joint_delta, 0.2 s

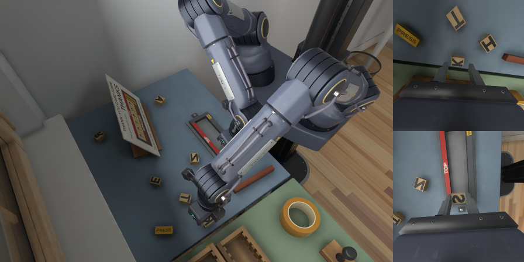R joints -20 58 28 101 -53 68 -1, 362 12 68, -4 -27 -96, -99 14 0, 33. L joints -19 59 -22 73 -2 52 93, 580 143 55, 0 0 -100, -100 8 0, 48. Torso joints 504. Base. Camera 791 314 849, -40 -43 -81, -74 67 1

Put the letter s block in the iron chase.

R500501499501499497502467 L501501501498502501501500 B500500500
